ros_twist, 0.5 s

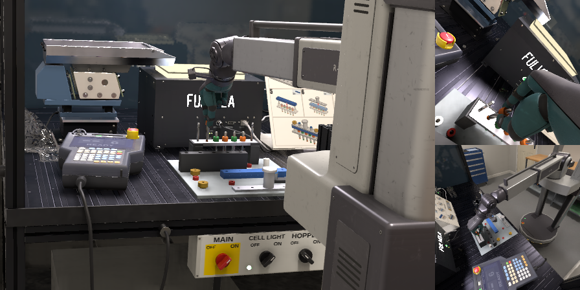R 896 118 124, 4 -7 -100, 100 0 4, 0, tips 17 37 122, 16 61 122, 7 33 70, -8 29 64, -17 31 56. Base. Camera -886 638 509, 93 -29 -23, -28 -96 6

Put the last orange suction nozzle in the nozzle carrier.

twist: {linear: {x: 0.002, y: 0.002, z: -0.018}, angular: {x: 0.00, y: 0.00, z: 0.00}}
gripper: {position: 0.000}
thumb: {thumb_x: 0.000, thumb_y: 0.000, thumb_z: 0.000}
index: {index_x: 0.001, index_y: 0.000, index_z: -0.002}
middle: {middle_x: 0.000, middle_y: 0.000, middle_z: 0.000}
ring: {ring_x: 0.000, ring_y: 0.000, ring_z: 0.000}
little: {little_x: 0.000, little_y: 0.000, little_z: 0.000}
cmd_vel: {linear: {x: 0.000, y: 0.000}, angular: {z: 0.000}}
